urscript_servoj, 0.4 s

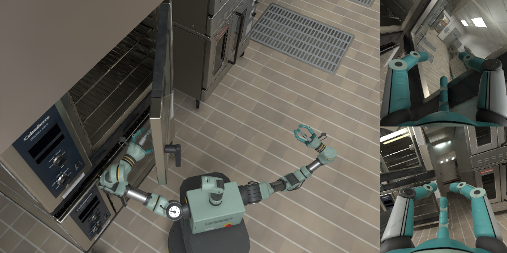R joints 21 54 63 68 -101 123 -135, 360 -614 943, 71 63 32, 63 -36 -69, 30, tips 0 -23 147, 19 12 147, -20 11 147. L joints 119 56 -17 104 -111 107 -19, 296 272 1299, 72 -70 3, -21 -17 96, 68, tips 0 42 146, 36 -21 147, -36 -20 146. Torso joints 89. Camera -584 309 2709, 52 -14 -84, -22 -97 2
servoj([0.3731, 0.9339, 1.1026, 1.1908, -1.7675, 2.1424, -2.3508]) # right
rq_move(202) # right
set_thumb([0.000, -0.023, 0.147]) # right
set_index([0.019, 0.012, 0.147]) # right
set_middle([-0.020, 0.011, 0.147]) # right
servoj([2.0710, 0.9840, -0.3012, 1.8206, -1.9395, 1.8682, -0.3290]) # left
rq_move(133) # left
set_thumb([0.000, 0.042, 0.146]) # left
set_index([0.036, -0.021, 0.147]) # left
set_middle([-0.036, -0.020, 0.146]) # left
set_torso([0.089])

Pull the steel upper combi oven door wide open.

rq_move(201) # right
set_thumb([0.000, -0.023, 0.146]) # right
set_index([0.019, 0.012, 0.146]) # right
set_middle([-0.020, 0.011, 0.146]) # right
servoj([2.1544, 0.7346, -0.4464, 1.8980, -2.0955, 1.8843, -0.0085]) # left
rq_move(132) # left
set_thumb([0.000, 0.042, 0.147]) # left
set_index([0.036, -0.022, 0.147]) # left
set_middle([-0.037, -0.021, 0.147]) # left
